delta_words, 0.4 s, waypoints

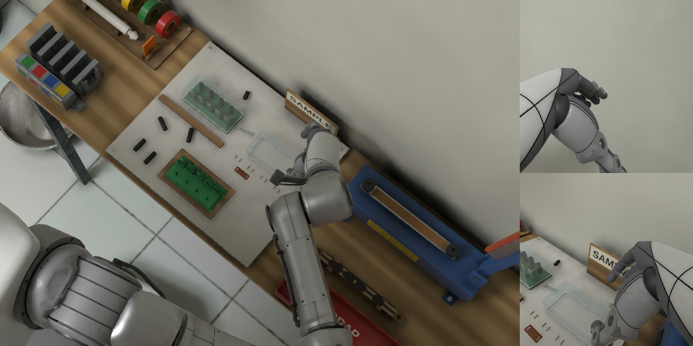R 88 1576 567, -34 92 21, 39 -7 92, 42, tips 12 11 130, 16 91 131, 7 47 80, -11 44 71. L -308 966 660, 96 28 -7, -17 33 -93, 104, tips 9 10 133, 25 -112 135, 7 -113 135, -11 -113 131. Camera 1665, 1 95 32, 100 -1 0

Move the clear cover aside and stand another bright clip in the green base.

R left 14 down 10 near 2 tipnear 1 cw 13 tipleft 6 open 1t500500500i500499499m500500500r500500500 L right 0 tipaway 0
